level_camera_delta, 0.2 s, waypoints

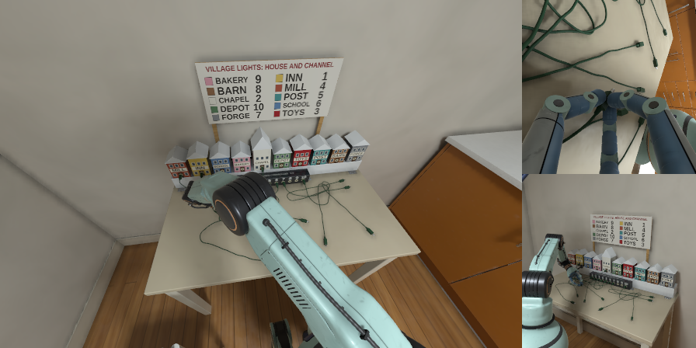R -37 650 396, 81 58 0, 33 -46 -82, 6, tips 0 -13 146, 6 3 143, -11 8 146. Base. Camera 1503, 0 71 70, 100 0 0

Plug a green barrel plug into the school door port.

R493479505504490501494t500508497i495497498m509492494
